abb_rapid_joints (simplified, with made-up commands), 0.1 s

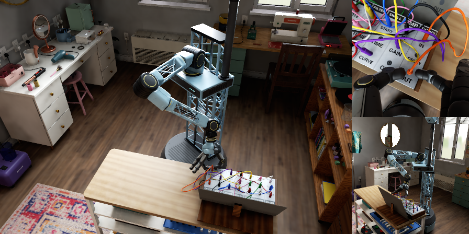R joints -15 83 54 126 33 -61 14, 336 549 64, 30 47 -83, 87 -49 4, 21, tips 0 -23 158, 30 118 162, 0 21 160, -30 124 157. Torso joints 618. Base. Camera 1189 1318 1410, -46 -62 -63, -80 60 0
MoveAbsJ [-14.6,82.9,53.9,126.3,33.1,-61.1,13.6], v10, fine, tool0;
g_MoveTo 20.6;
Set_thumb [0.0,-23.2,158.1];
Set_index [30.3,118.5,162.5];
Set_middle [0.0,20.7,160.0];
Set_ring [-30.3,124.4,156.8];
Set_torso [618.1];
Set_base [0.0,0.0,0.0];

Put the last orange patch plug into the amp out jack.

MoveAbsJ [-17.4,78.8,54.8,121.7,51.5,-55.3,4.0], v200, fine, tool0;
Set_thumb [0.0,-22.9,158.0];
Set_index [30.3,125.5,155.5];
Set_middle [0.0,20.5,160.2];
Set_ring [-30.3,124.7,156.5];
Set_torso [621.6];
